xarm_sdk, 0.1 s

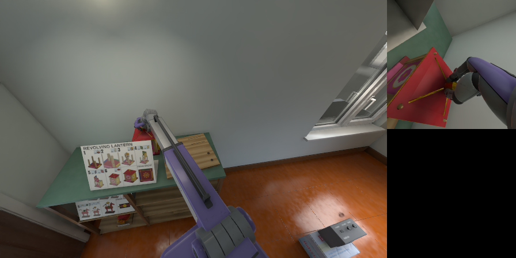R 865 30 220, 39 -23 -89, 53 85 1, 16, tips 12 31 122, 23 60 122, 7 63 123, -8 29 64, -17 31 56. Base. Camera 24 125 860, 64 -42 -64, -55 -84 0
arm.set_servo_cartesian([865.2, 30.0, 220.5, 179.5, 26.8, 147.9])
arm.set_gripper_position(147)
arm.move_thumb(12.2, 30.6, 122.2)
arm.move_index(22.6, 59.9, 122.3)
arm.move_middle(6.6, 63.4, 123.1)
arm.move_ring(-7.7, 28.7, 64.0)
arm.move_little(-16.7, 31.5, 56.0)
base.move(0.0, 0.0, 0.0)

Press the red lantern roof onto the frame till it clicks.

arm.set_servo_cartesian([865.6, 29.2, 218.0, 180.1, 26.8, 148.2])
arm.set_gripper_position(10)
arm.move_thumb(16.5, 46.4, 117.4)
arm.move_index(22.2, 55.3, 121.3)
arm.move_middle(6.3, 55.2, 120.0)
arm.move_ring(-8.0, 29.2, 63.3)
arm.move_little(-16.2, 30.9, 57.5)
